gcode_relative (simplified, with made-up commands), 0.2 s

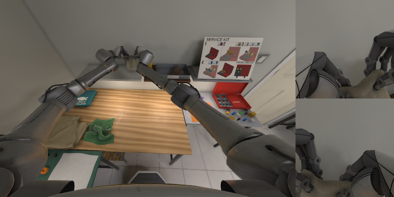R 926 96 456, 52 38 -76, 83 -4 55, 3, tips 17 42 134, 26 60 136, 8 62 137, -11 51 131. L 926 167 457, 48 -43 -76, -83 4 -55, 5, tips 16 -36 135, 25 -57 136, 2 -58 136, -11 -53 130. Base. Head 0 48. Camera 138 2 836, 66 0 -75, 0 -100 0

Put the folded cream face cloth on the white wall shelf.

T1 G91 G1 X-5.0 Y-0.4 Z-8.0 A-0.1 B-0.4 C0.3 S0.0
T2 G91 G1 X-4.6 Y-0.6 Z-7.2 A0.0 B-0.3 C0.0 S0.0
